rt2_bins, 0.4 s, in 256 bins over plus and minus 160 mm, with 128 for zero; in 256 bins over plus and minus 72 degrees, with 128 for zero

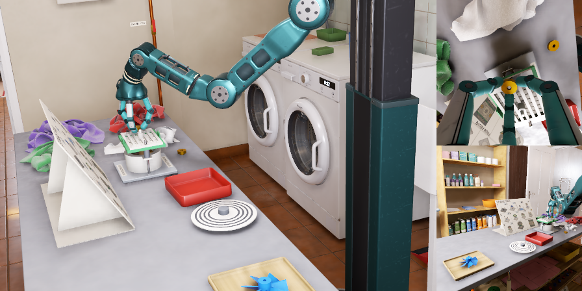R 556 -304 944, 0 0 -100, -68 73 0, 27, tips 0 -21 151, 19 11 152, -19 11 152. Base. Camera 625 1483 1514, -17 -92 -35, -98 21 -7

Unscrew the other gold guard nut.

0 128 128 128 128 128 50 204 128 127 128 129 129 128 127 129 128 128 128 128
